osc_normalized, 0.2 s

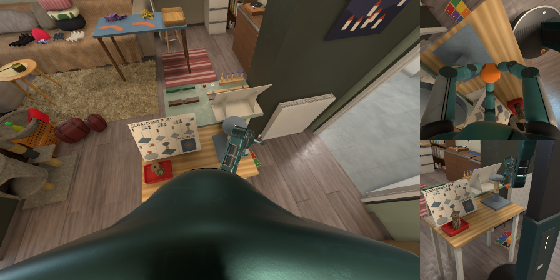R 451 -200 237, 0 -1 -100, -64 77 -1, 35, tips 0 -25 152, 23 13 152, -22 13 152. Base. Camera 96 -3 971, 50 -2 -87, -4 -100 0

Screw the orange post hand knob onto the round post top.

[0.083, 0.054, 0.261, 0.008, -0.001, 0.120, 0.72, 0.000, 0.000, 0.000, 0.000, 0.000, 0.000, 0.000, 0.000, 0.000, 0.000, 0.000, 0.000]
